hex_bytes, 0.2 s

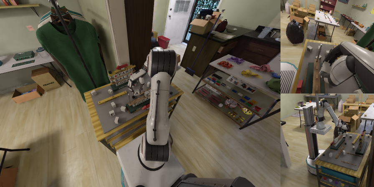R -33 608 567, 0 95 -32, -99 -4 -13, 37, tips 21 37 176, 34 94 178, 9 95 178, -14 60 80, -31 59 72. Base. Head -32 49. Camera 804, 0 75 66, 100 0 0

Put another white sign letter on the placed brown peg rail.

83879585B8B77B863FD75800800800800800800800800800800800800800800800800800800800800
